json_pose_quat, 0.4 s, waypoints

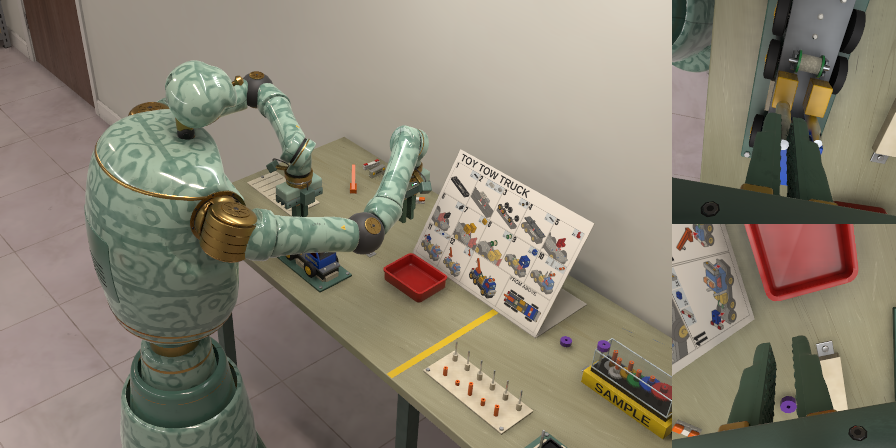R 602 -96 152, 0 -1 -100, -98 -18 0, 14. L 367 27 136, 0 1 -100, 98 18 0, 7. Base. Camera -390 -1591 1410, 38 72 -58, 88 -47 0
{"right": {"position": [0.602, -0.096, 0.152], "rotation": [0.002, 0.768, -0.640, 0.004], "gripper": 0.014}, "left": {"position": [0.367, 0.027, 0.136], "rotation": [0.001, -0.639, -0.769, -0.003], "gripper": 0.007}, "base": [0.000, 0.000, 0.000]}

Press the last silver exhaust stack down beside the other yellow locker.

{"left": {"position": [0.368, 0.018, 0.131], "rotation": [-0.001, -0.639, -0.769, 0.000], "gripper": 0.000}}
